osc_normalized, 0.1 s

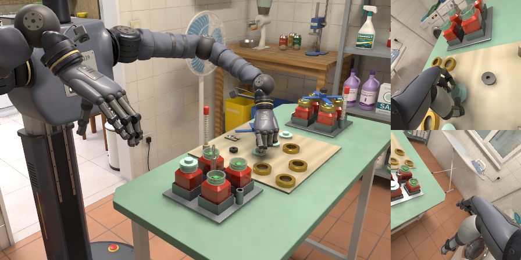R 490 -225 287, 1 0 -100, 94 34 0, 96, tips 15 -12 123, 21 106 124, 4 106 125, -13 107 122, -28 104 102. L 528 361 23, 0 0 -100, -53 85 0, 19, tips 17 -23 106, 17 -71 108, 6 -44 74, -10 -41 66, -21 -40 59. Base. Camera 990 -634 557, -54 74 -39, 81 59 -1

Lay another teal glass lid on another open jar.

[0.000, 0.000, 0.000, 0.000, 0.000, 0.000, -1.00, 0.000, 0.000, 0.000, 0.000, 0.000, 0.000, 0.000, 0.000, 0.000, 0.000, 0.000, 0.000, 0.000, 0.000, 0.000, 0.001, -0.002, -0.015, 0.000, 0.000, 0.000, 0.67, 0.007, -0.026, 0.000, 0.006, 0.020, 0.001, 0.000, 0.000, 0.000, 0.000, 0.000, 0.000, 0.000, 0.000, 0.000, 0.000, 0.000, 0.000]
